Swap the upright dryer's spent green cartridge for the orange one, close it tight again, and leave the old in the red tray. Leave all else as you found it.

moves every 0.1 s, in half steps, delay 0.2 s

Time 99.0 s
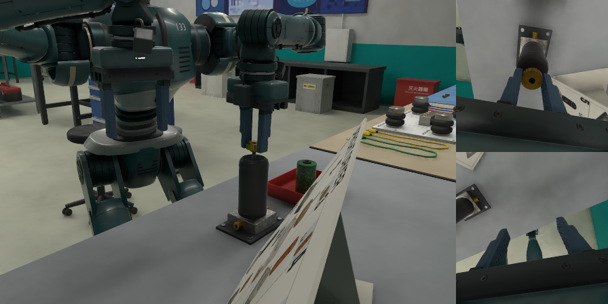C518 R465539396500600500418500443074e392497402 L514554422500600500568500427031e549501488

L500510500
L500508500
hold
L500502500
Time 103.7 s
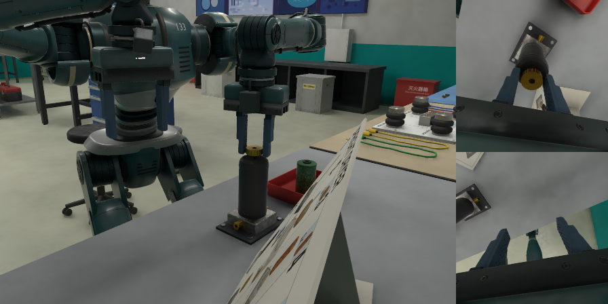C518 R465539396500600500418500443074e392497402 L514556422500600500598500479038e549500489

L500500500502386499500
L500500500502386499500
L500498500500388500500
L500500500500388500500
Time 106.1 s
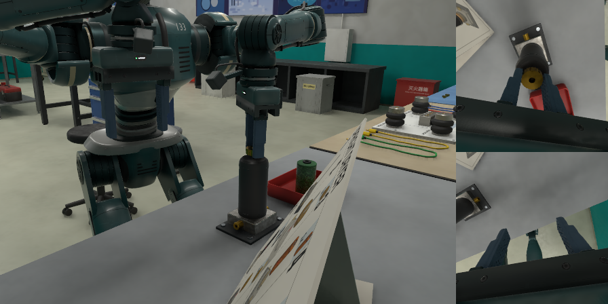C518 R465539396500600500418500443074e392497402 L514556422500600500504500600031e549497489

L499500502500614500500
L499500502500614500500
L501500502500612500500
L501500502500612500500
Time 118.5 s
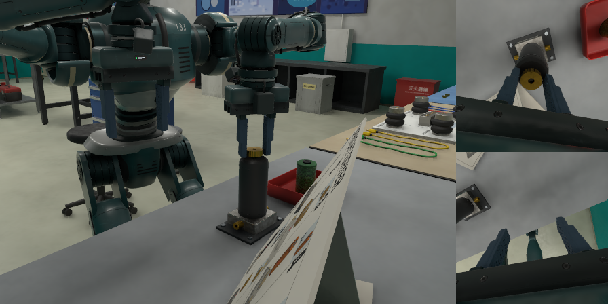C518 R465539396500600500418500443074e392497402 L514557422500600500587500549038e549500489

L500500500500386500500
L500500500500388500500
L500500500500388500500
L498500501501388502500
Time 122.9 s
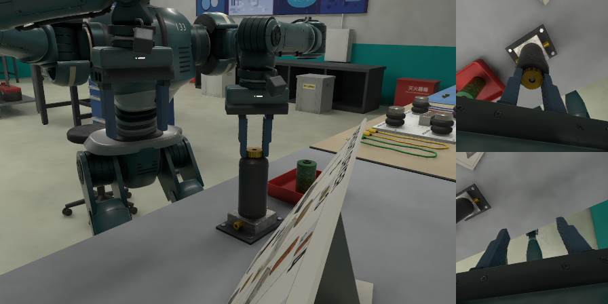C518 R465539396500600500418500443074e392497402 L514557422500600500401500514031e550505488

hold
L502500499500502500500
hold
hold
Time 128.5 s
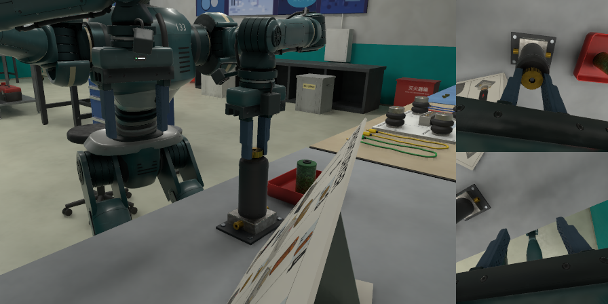C518 R465539396500600500418500443074e392497402 L514557421500600500586500550031e549501488

L501500502500604500500
L501500502500606500500
L501500502500604500500
L501500502500604500500
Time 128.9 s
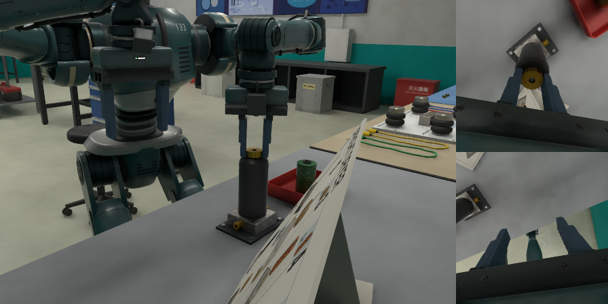C518 R465539396500600500418500443074e392497402 L514557421500600500597500475031e549502488

L502500501498602501500
L502500501498602501500e503496503
L502500501500604500500
L502500501499604498500
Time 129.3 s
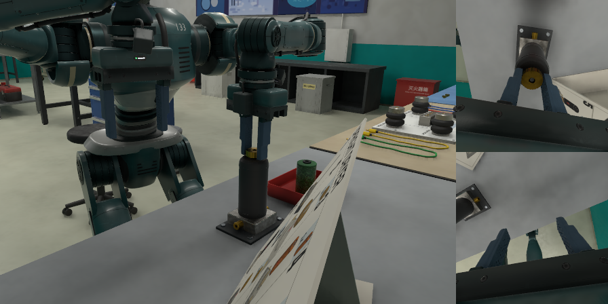C518 R465539396500600500418500443074e392497402 L514557421500600500552500415031e549503488

L502500501499604498500
L502500501498606499500
L502500501498602499500
L502500501498602501500
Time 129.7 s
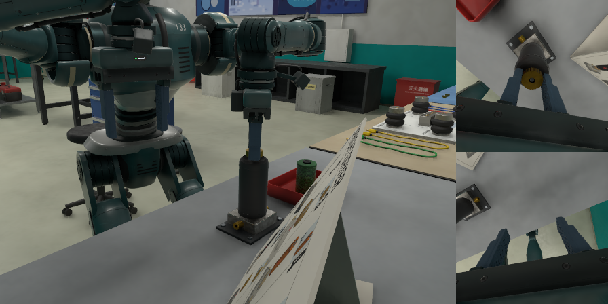C518 R465539396500600500418500443074e392497402 L514557422500600500477500403031e549503488

L502500501500606500500
L502500501498604501500
L502500501498592501500
L502500501500566500500
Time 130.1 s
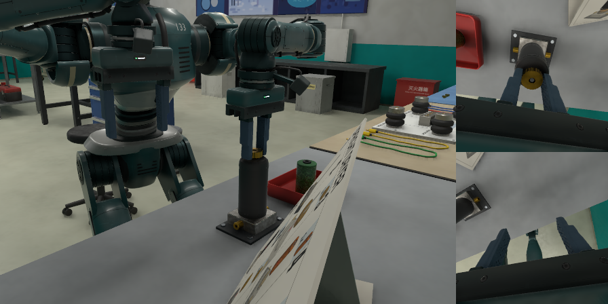C518 R465539396500600500418500443074e392497402 L514557422500600500411500453031e549504488

L502500501500548500500
L502500501500544500500
L502500501500534500500
L502500501500518500500
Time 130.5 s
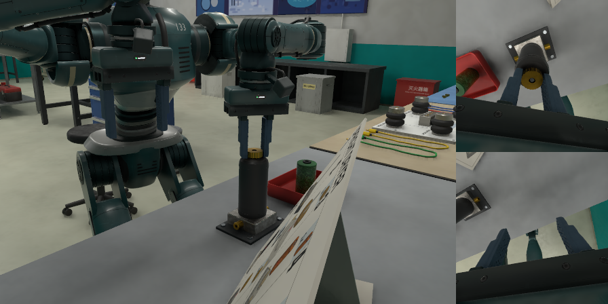C518 R465539396500600500418500443074e392497402 L514557422500600500401500485031e549505488

hold
L502500499
hold
L502500499500500500517
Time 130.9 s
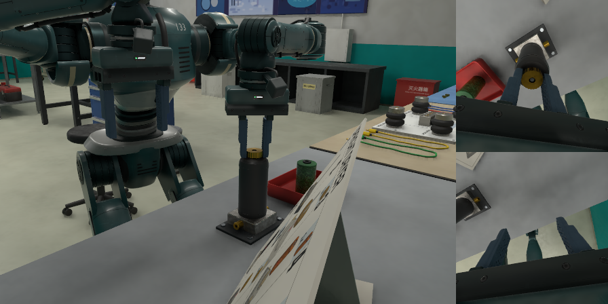C518 R465539396500600500418500443074e392497402 L514557422500600501400500492031e549505488

hold
hold
hold
hold
hold
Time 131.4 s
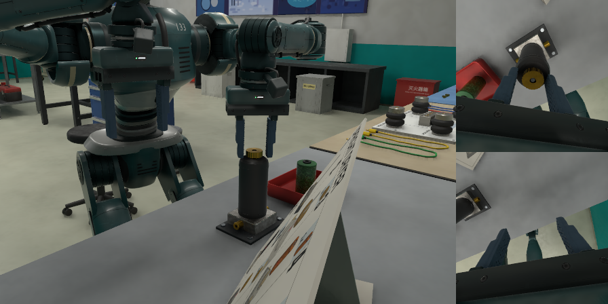C518 R465539396500600500418500443074e392497402 L514557422500600501400500492048e549505488

L500488500
L500466500
L502442506
L507424517
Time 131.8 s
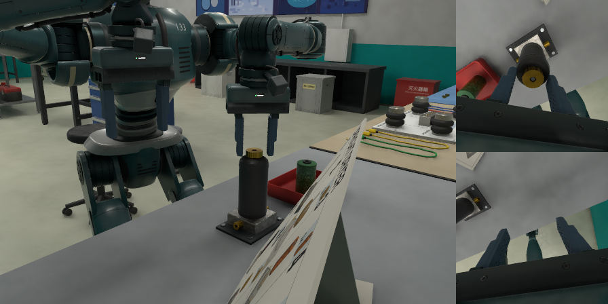C518 R465539396500600500418500443074e392497402 L514554422500600500400500492048e549503488

L518422536
L529432558
L535450573500500500500
L538464577
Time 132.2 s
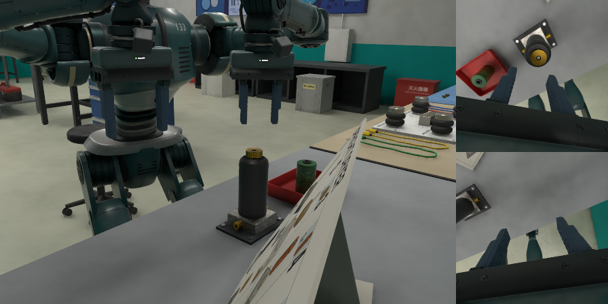C518 R465539396500600500418500443074e392497402 L518538429500600500400500492048e554496494

L533474568e538486562
L525486551
L515494531
L506498513
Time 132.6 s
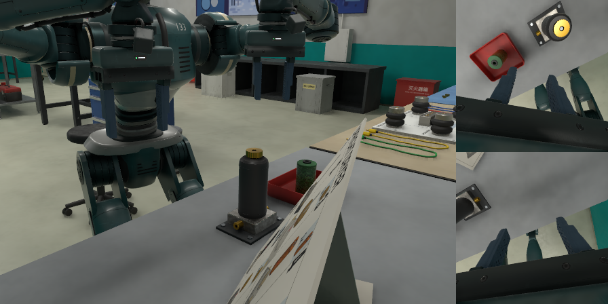C518 R465539396500600500418500443074e392497402 L525532443500600500400500492048e562494507

L503500503500500500500
L500500500
hold
hold
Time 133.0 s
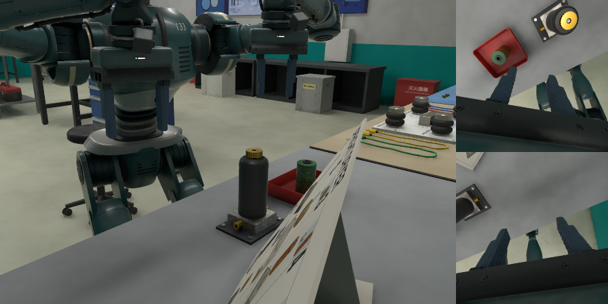C518 R465539396500600500418500443074e392497402 L526532445500600500400500492048e563494509

hold
hold
hold
hold
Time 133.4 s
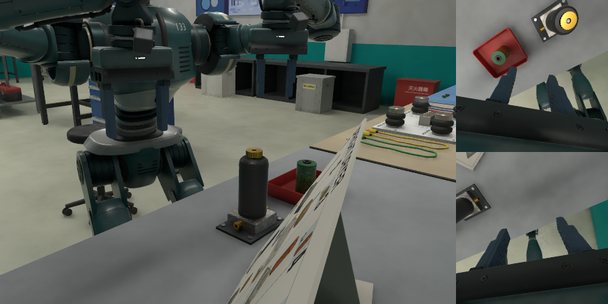C518 R465539396500600500418500443074e392497402 L526532445500600500400500492048e563494509

hold
hold
hold
hold
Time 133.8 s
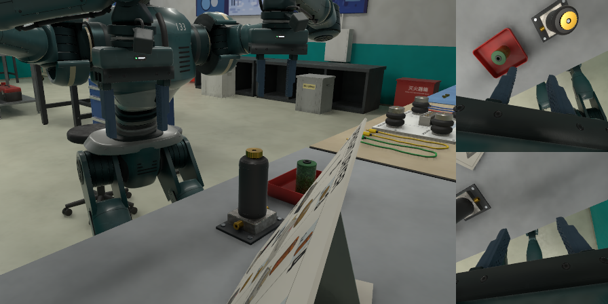C518 R465539396500600500418500443074e392497402 L526532445500600500400500492048e563494509

done
